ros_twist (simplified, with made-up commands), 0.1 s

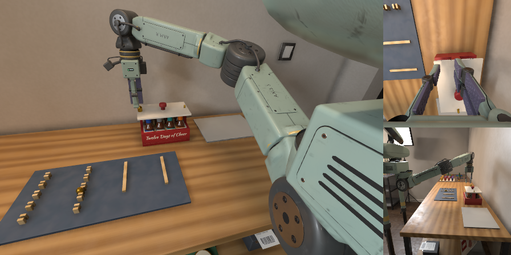R 768 254 177, 0 0 -100, 100 -5 0, 30. Base. Camera 131 222 418, 83 -24 -50, -26 -97 3

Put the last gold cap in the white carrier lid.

twist: {linear: {x: -0.134, y: 0.073, z: -0.044}, angular: {x: 0.01, y: -0.02, z: 0.70}}
gripper: {position: 0.030}
cmd_vel: {linear: {x: 0.000, y: 0.000}, angular: {z: 0.00}}
